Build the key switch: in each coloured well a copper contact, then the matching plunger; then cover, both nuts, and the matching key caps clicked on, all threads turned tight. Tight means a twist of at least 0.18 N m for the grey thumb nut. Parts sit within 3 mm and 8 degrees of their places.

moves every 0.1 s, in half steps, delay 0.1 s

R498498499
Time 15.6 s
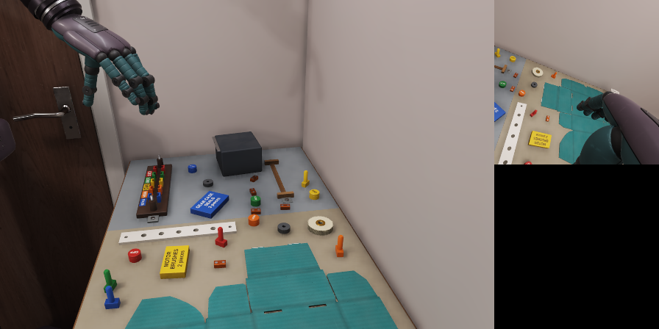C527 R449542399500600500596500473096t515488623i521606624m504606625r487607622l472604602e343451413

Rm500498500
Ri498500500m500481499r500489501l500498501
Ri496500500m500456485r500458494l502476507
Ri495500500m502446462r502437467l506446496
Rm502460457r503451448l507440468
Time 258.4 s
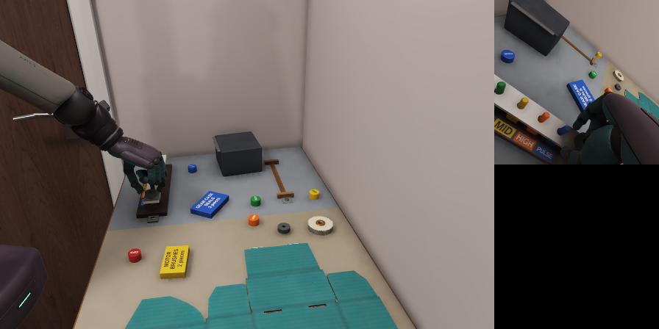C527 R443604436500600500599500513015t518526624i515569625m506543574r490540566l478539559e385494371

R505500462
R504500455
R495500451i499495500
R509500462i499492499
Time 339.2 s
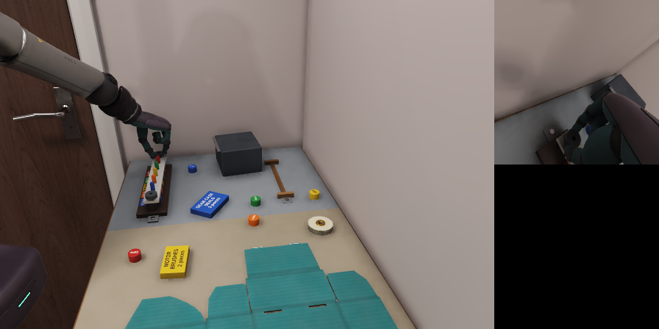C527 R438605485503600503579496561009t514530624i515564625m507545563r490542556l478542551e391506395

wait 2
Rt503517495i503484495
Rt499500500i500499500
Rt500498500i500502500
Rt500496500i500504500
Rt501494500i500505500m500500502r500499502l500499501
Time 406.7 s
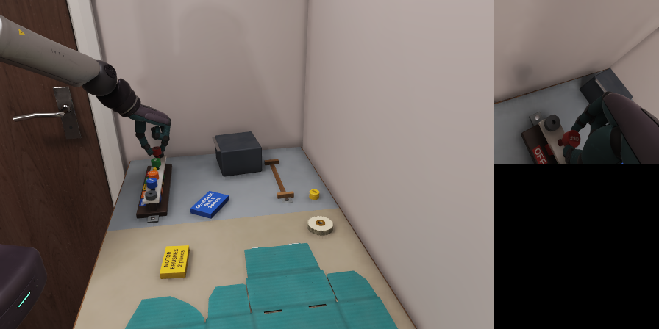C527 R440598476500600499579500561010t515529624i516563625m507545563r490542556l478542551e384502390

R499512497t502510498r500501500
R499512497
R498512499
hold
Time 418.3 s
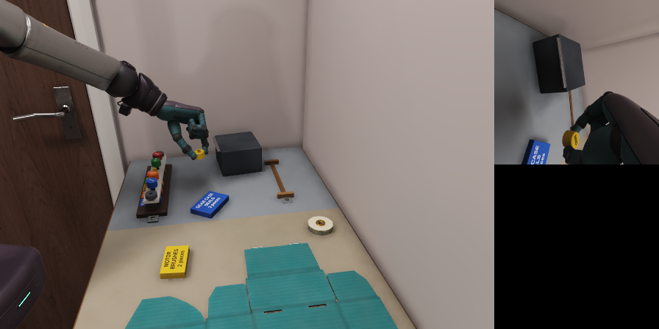C527 R471591455539583460572499569010t515528624i515562625m507545563r490542556l478541552e397502387

R367518518499514502500
R386524516497514501500e477510520
R412528511e491512522
R442528505500508500500e498512521
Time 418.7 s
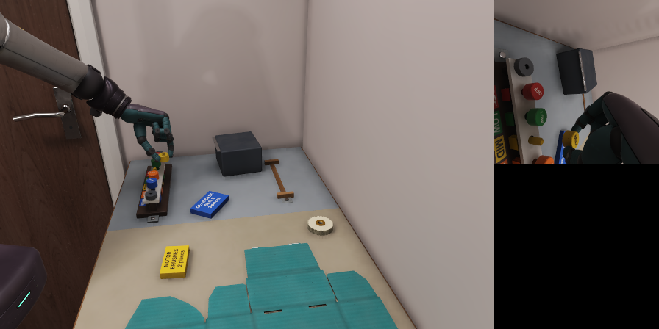C527 R447595459535583456578500563010t515528624i515562625m507545563r490542556l478541552e390502389

R470518503
R487510500
hold
hold
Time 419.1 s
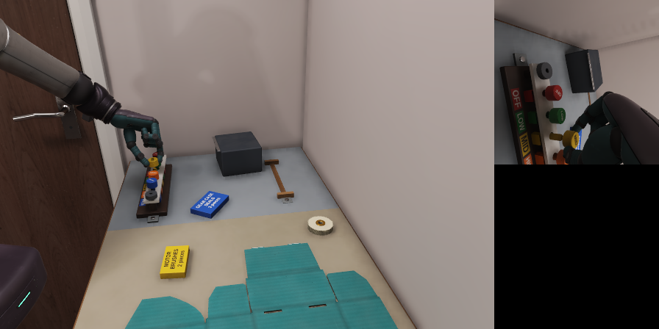C527 R441598459534583456580500561010t515528624i515562625m507545563r490542556l478541552e389503391

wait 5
R501500498
hold
hold
hold
hold
R501500498497500501500
R502502496
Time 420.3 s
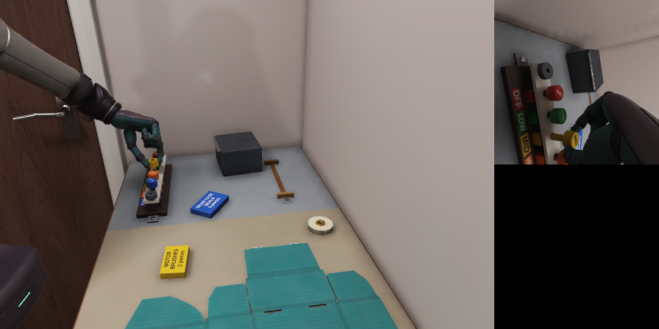C527 R441598459534583456580500561010t515528624i515562625m507545563r490542556l478541552e390503391

R501506498
R501510498
R501512498
R501512498
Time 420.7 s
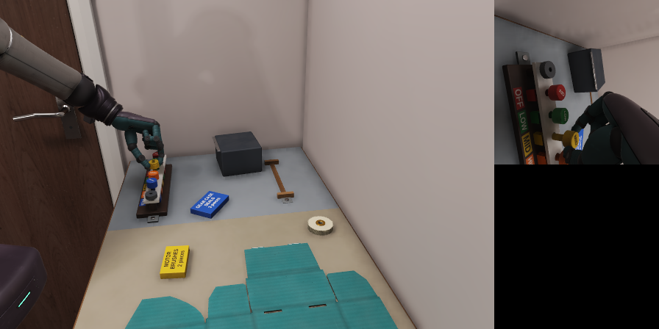C527 R442599459534582454580501561010t515528624i515562625m507545563r490542556l478541552e390504392

R499510497
R498510499
hold
hold
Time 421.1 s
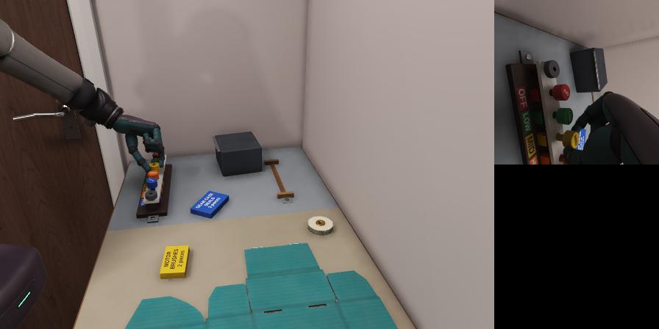C527 R442601459534582454580501561010t515528624i515562625m507545563r490542556l478541552e390504393

hold
hold
R499502497t501515496i502487496r500501500l500501500
R499504497t502525491i504478491m500500501
R499508497t503532487i506471487
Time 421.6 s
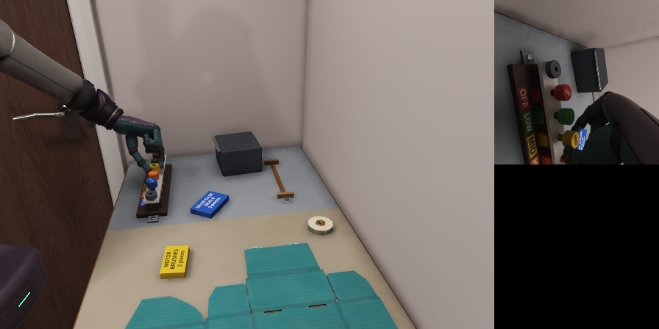C527 R442602459534582455580501561010t515529624i515562625m507545563r490542556l478542552e390504394

R499510497
R499512497t503524492i504477491m500501499r500501499l500500499
R499514497t505524491i505475490
Rt506527489i505473488
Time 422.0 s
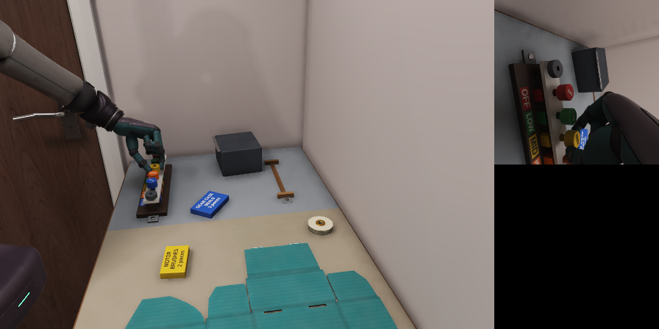C527 R442603459534582455580500561008t512530624i515562625m507545563r490543556l478542551e390505394

Rt507531487i506470486
R499502497
R498496499t508529488
R499494497
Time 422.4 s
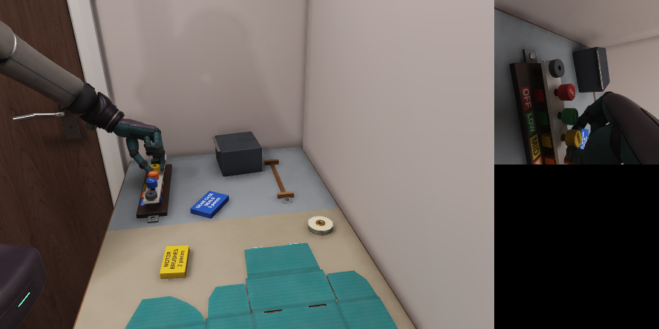C527 R442603459534582455580500560007t512531623i515562625m507545562r490544556l478542551e390505395

hold
hold
Rt505523492i504477491
Rt504515496i502485496r500500499
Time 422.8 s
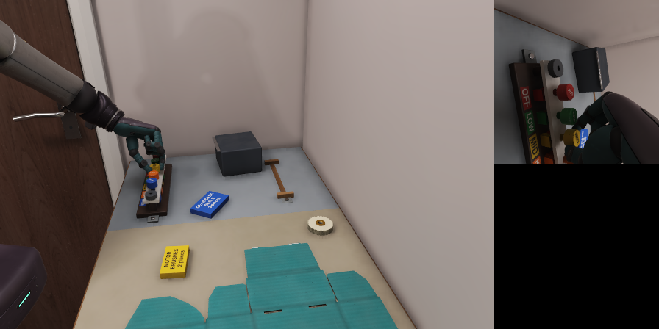C527 R442603459534582455580501561008t514531623i515562625m507545562r490544556l478542551e390505394

R498498499t503513496i502487496
Rt502507498i501493498
Rt500501500i500499500r500500501
Rt500498500i500501500
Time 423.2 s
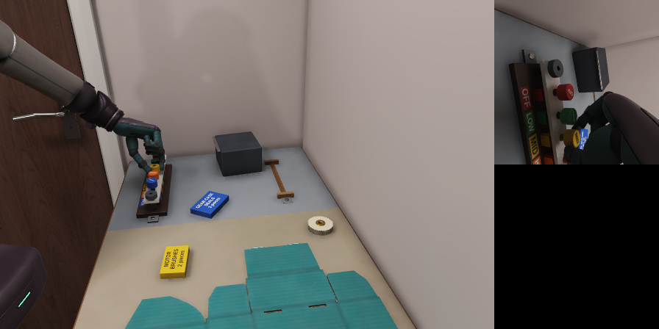C527 R442603459534582455579501561009t515530624i515562626m507545562r490543555l478542550e390505394

Rt500497500i500503500
Rt500491500i500510499m500500502r500499502l500499501
Rt501488500i500513499m500497504r500498504l501497503
Rt501492500i500510500m500499506r500500504l501499504
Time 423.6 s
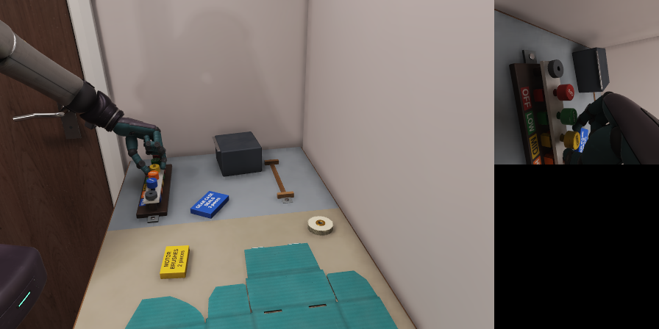C527 R442603459534582455580501561019t514523624i515570625m507545563r490543557l477541551e390505394

Ri500504500m500500506r500499504l501498504
Rm500500506r500500504l501499505
Rm500500505r500499502
Rr500500502l500501503
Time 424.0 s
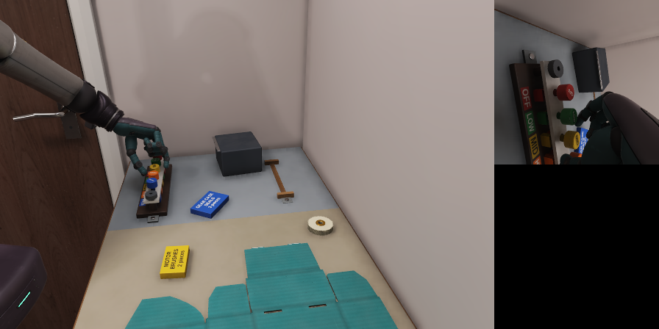C527 R442603459534582454580501561028t515517624i515576625m507544571r490542563l479539557e390505394

R499500497m500500502r500500502l500500502
Rr500500502l500500501
hold
R499490497r500499501
R499470497
R499444497505500504500r500499501
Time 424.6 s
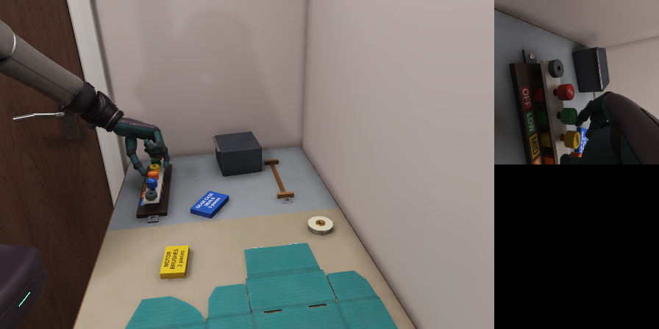C527 R442603459534582454580501561028t515517624i515576625m507544574r490541565l478539559e390505394

R500424496514500511500
R501404489526500519500
R498388481536500526500
R492380470542500529500
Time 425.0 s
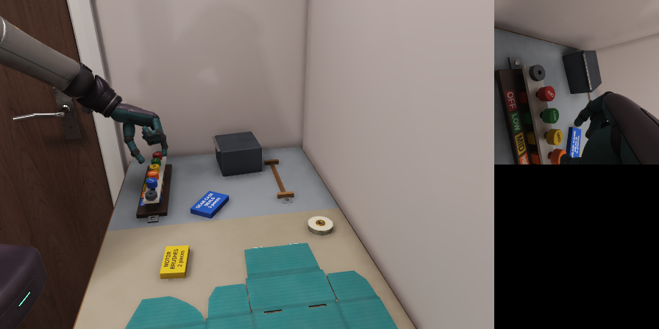C527 R441592459530587460579501561028t515517624i515576625m507544574r490540566l478539559e390500386

R486378455544500533500
R477396442542500532500
R470424430540500528500
R467458431533500525500
